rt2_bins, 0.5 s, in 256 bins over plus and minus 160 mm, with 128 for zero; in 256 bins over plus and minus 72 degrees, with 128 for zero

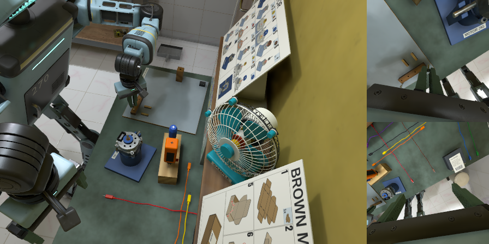R 499 -439 424, 0 -1 -100, -16 -99 1, 110. L 395 76 126, 1 1 -100, -69 -72 -1, 8. Base. Camera 728 -528 943, -11 58 -81, 95 30 9

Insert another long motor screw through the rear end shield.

0 128 128 128 128 128 128 0 148 43 162 129 128 120 242 128 128 128
